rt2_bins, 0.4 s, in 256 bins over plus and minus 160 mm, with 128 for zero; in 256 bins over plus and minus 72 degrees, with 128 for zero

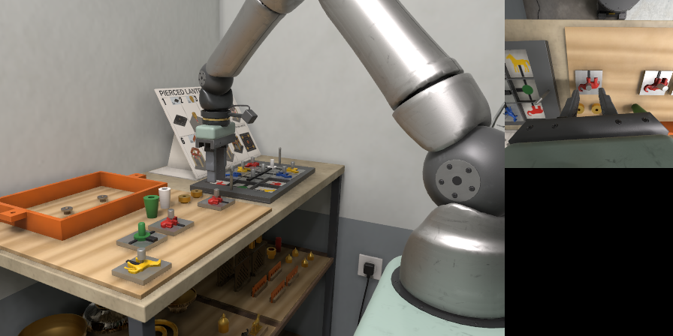R 562 -216 84, 0 0 -100, -10 100 0, 36. Base. Camera 52 559 328, 46 -86 -24, -88 -47 1

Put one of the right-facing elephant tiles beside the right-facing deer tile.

0 128 128 126 128 128 128 171 128 128 128
